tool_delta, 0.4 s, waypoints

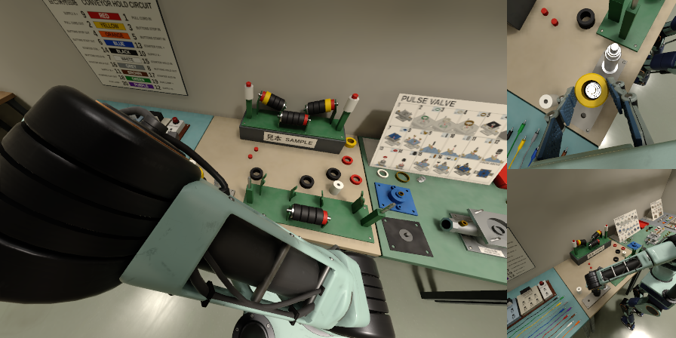R -214 489 345, 38 90 21, 50 0 -87, 58. Base. Camera 657, 0 80 59, 100 0 0

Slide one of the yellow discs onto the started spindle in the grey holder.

R488500525500500500491 B500500500
